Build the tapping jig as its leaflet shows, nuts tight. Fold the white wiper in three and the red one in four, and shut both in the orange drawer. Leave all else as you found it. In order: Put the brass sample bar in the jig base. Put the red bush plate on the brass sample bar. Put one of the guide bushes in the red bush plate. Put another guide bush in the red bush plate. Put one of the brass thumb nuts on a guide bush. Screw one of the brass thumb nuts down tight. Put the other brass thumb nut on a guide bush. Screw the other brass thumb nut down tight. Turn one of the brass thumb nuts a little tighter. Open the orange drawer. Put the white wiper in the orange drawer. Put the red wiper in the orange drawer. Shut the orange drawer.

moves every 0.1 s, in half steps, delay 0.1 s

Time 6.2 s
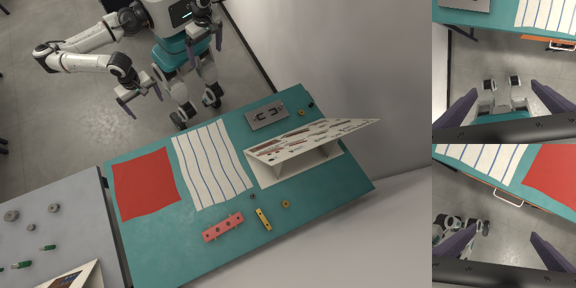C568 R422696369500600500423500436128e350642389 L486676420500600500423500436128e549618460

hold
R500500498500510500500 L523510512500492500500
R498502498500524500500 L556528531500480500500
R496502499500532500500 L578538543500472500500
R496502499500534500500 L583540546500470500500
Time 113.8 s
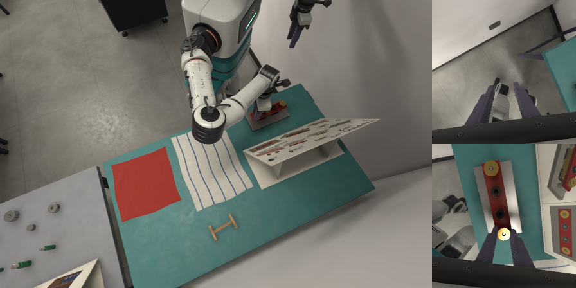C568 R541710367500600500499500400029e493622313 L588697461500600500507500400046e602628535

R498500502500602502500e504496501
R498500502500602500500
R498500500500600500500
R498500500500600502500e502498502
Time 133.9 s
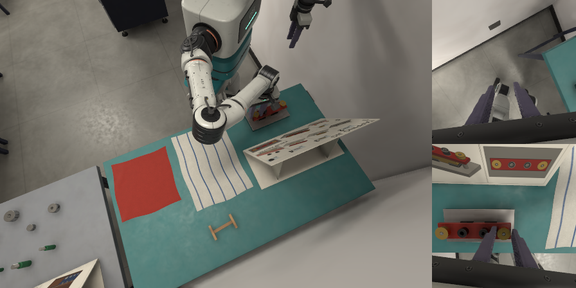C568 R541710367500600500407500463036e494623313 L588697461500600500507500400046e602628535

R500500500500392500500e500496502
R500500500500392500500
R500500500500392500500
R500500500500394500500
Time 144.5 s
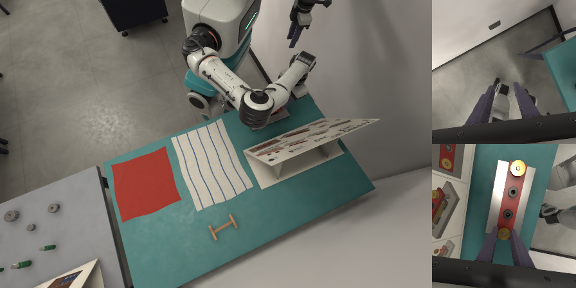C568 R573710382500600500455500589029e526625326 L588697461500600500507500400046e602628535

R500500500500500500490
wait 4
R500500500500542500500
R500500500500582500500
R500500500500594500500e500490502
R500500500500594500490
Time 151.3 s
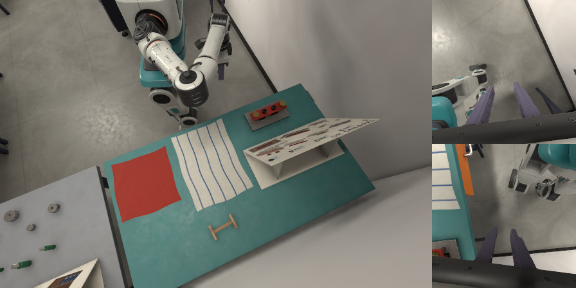C568 R499697415500600500483500599031e480622342 L492697522500600500600500506046e466627593

B444497555
B449498549
B455498543
B462498537
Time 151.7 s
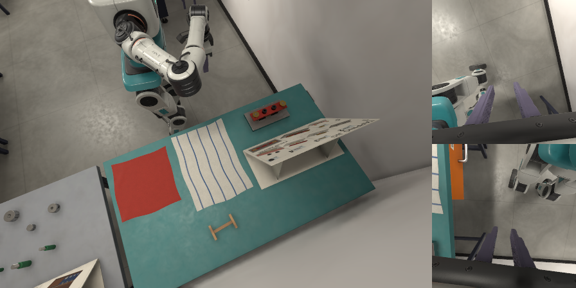C568 R480697425500600500466500594031e475622351 L456697530500600500597500523046e418627595

B469499530
R502500500 B477500522
B486500513
L504500499 B494500505
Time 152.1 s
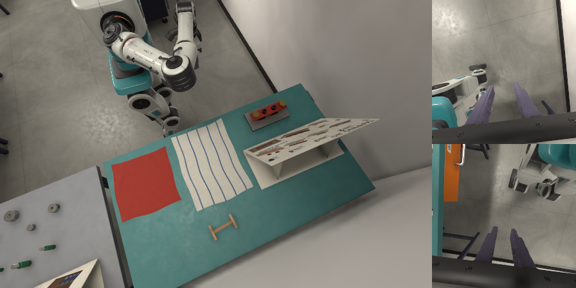C568 R469697429500600500457500590031e471622355 L435697531501600500595500532046e391627592

B499500498
R502502500 B501500491
B501500484
R500500498 B500500477
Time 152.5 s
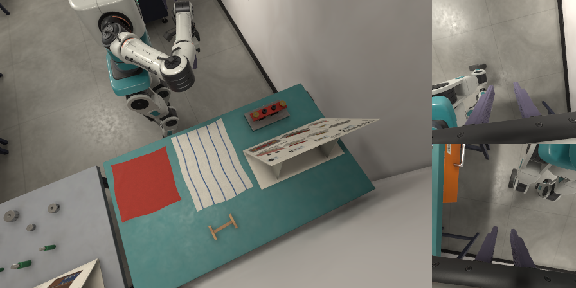C568 R468697429500600500458500591031e470622354 L434697530500600500595500532046e391627592

B499500470
B499500463
B500500457
R500500498500502500500 B500500451
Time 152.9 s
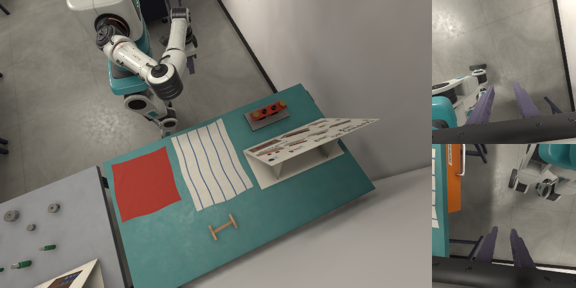C568 R465697421500600500466500594031e460622346 L441697525500600500597500523046e403627590

B500500446
B500500441
B500500436
L502500498 B500500432
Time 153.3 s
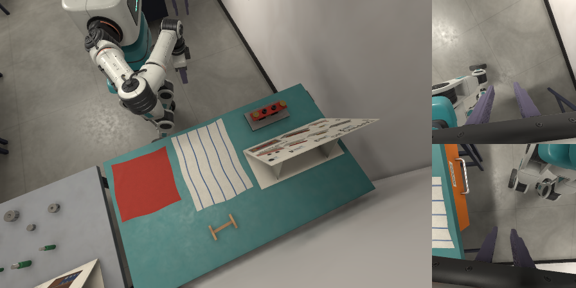C568 R458697407500600500483500599031e440622334 L451697514500600500600500507046e425627584

B500500428
B500500425
B500500422
B500500420
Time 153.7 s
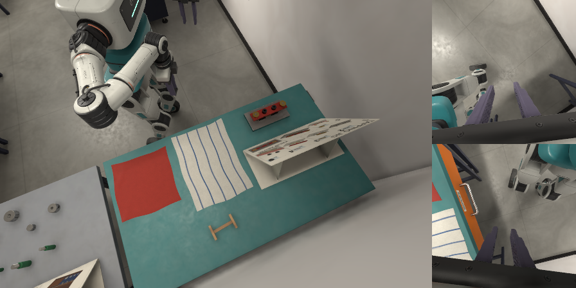C568 R446697391500600500505500600031e412622324 L463697496500600500599500484046e453627571

B500500419
R498500500 B500500419
B500500418
B500500418
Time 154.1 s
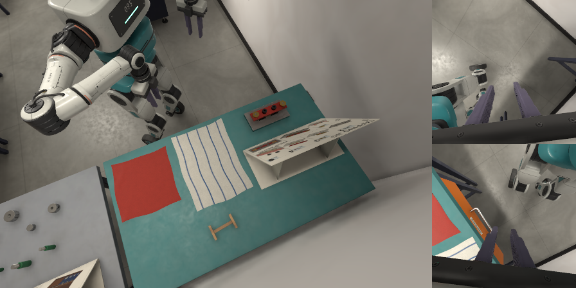C568 R427697376500600500530500595031e378622320 L470697474500600500592500460046e479627549

B500500420
B500500422
B500500423
B500500426
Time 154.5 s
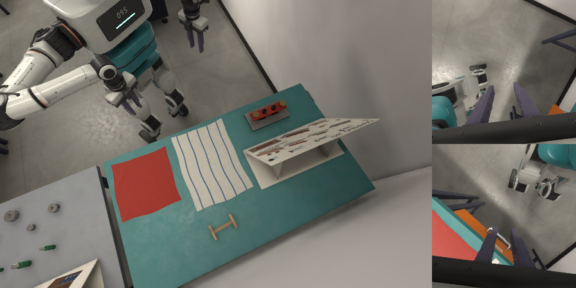C568 R406697367500600500553500585031e344622325 L472697451500600500579500439046e499627521

B500500430
B500500434
B500500438
B500500443
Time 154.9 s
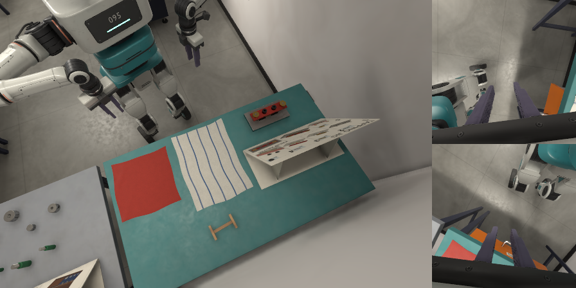C568 R386697364500600500570500571031e316622336 L469697431500600500563500423046e511627494

B500500448
R502500500 L500500502 B500500454
B500500460
B500500467
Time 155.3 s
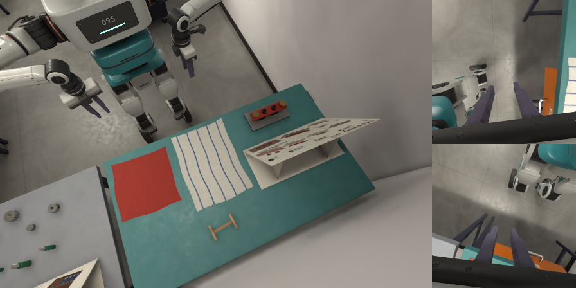C568 R371697364500600500581500559031e297622348 L464697417500600500550500413046e515627472

B500500473
B500500480
B500500487
R502500500 L502500502 B500500494
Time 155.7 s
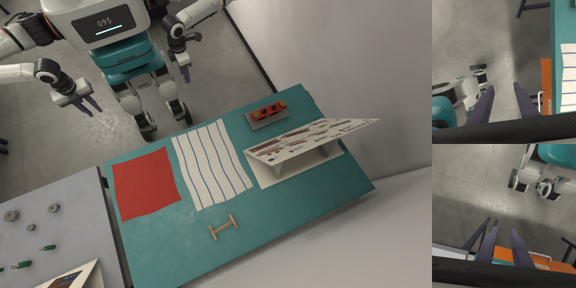C568 R363697365500600500586500552031e289622355 L460697410500600500542500409046e516627460

hold
hold
hold
hold
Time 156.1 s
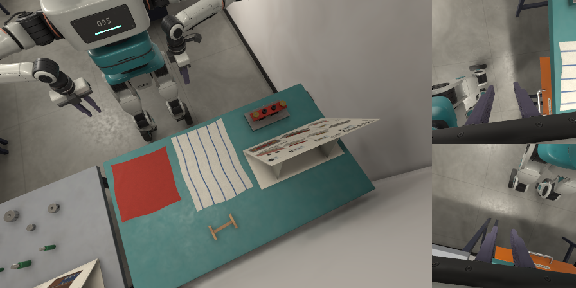C568 R362697365500600500586500551031e288622356 L460697409500600500541500409046e517627459

R524512497498486500500
R548526494494470501500
R556530494495466503500
R556528494494466501500
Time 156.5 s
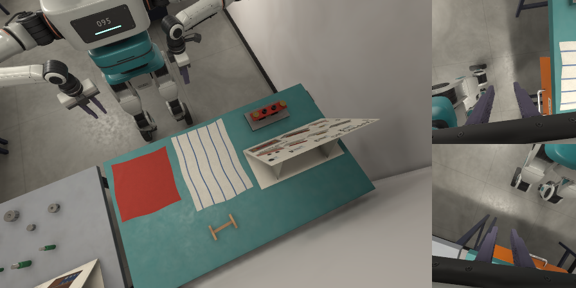C568 R369701364499600498578502563031e295622352 L460697409500600500541500409046e516627459

R554528493494466499500
R554528493494466501500
R556528494494466501500
R556528494494466499500e565506487
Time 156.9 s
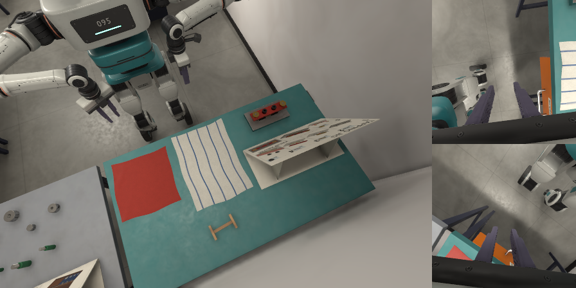C568 R381707363499600493559506581031e310623346 L460697409500600500541500409046e516627459

R556530494494466499500e561506489
R556528494494466501500e562510491
R556528494496466501500e556510494
R556528492494466501500e554510497
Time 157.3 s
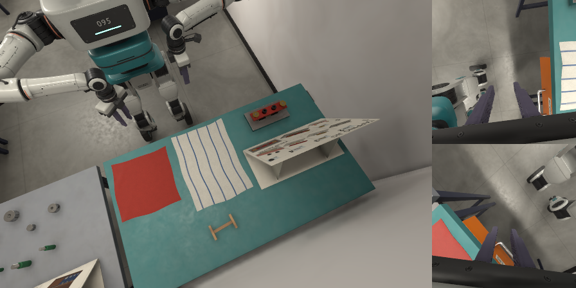C568 R394714361500599489535510593031e325625343 L460697409500600500541500409046e516627459

R554528493494466501500
R556528494494466499500
R558528494494468499500
R556528494494468501500
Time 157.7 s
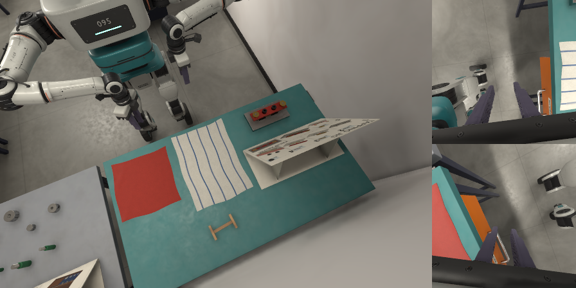C568 R406720360502599485510515598031e338628343 L460697409500600500541500409046e516627459

R556528494494466501500
R556528494494466499500
R556528494494466499500
R556528494494466501500
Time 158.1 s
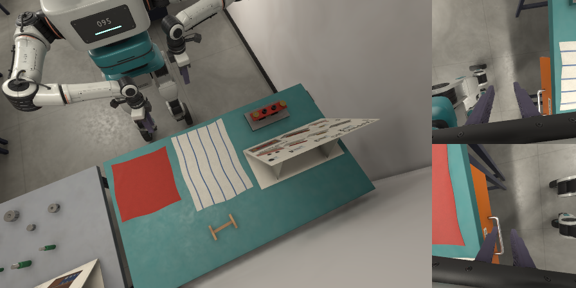C568 R419727358505598482484519597031e350632344 L460697409500600500541500409046e516627459

R556528494494466501500
R552526495496468501500
R532516497498480498500
hold
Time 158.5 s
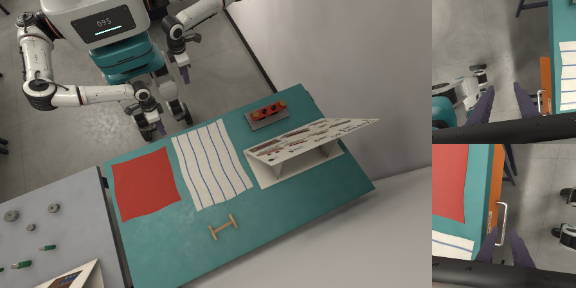C568 R430733357508598480461522589031e359636347 L460697409500600500541500409046e516627459

hold
R500498500
hold
hold
R501526496
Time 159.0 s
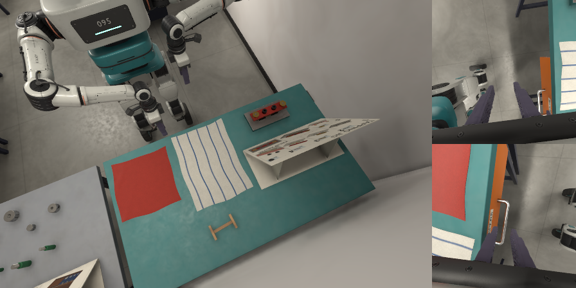C568 R431733357510597480460522589031e360637348 L460697409500600500541500409046e516627459

R502554491
R504562489
R504558491
R504548491
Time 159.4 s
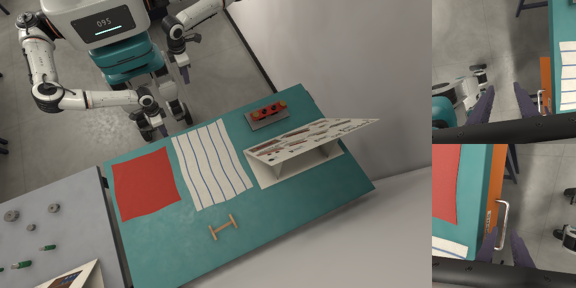C568 R431742356509598480460522589031e361643348 L460697409500600500541500409046e517627459

R505536493
R503532493e509512506
R503528493e509512506
R501516496
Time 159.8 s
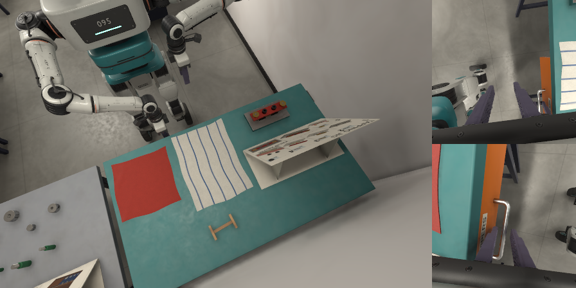C568 R432751354509598480460522589031e363648350 L460697409500600500541500409046e517627459

R500506500
hold
R500500500500500500469
hold
hold
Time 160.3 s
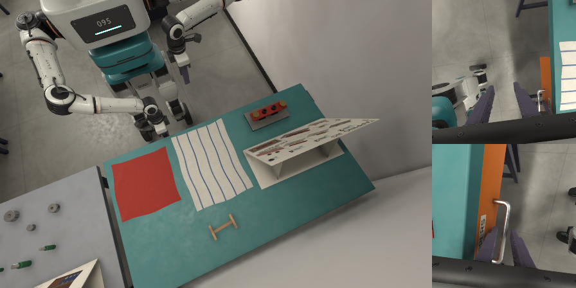C568 R432754354510597480460522589031e364649350 L460697409500600500541500409046e517627459

hold
hold
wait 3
R493500516
R486500531
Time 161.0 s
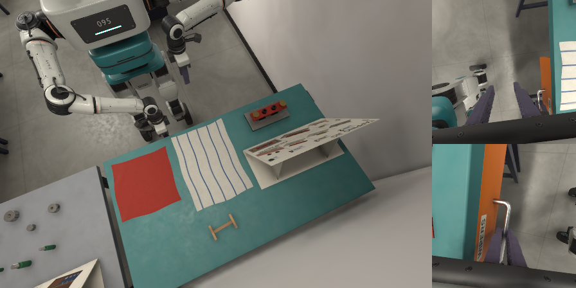C568 R432754353510597480460522589012e364649350 L460697409500600500541500409046e517627459

R473500559
R464500581
R461500588
R461500586
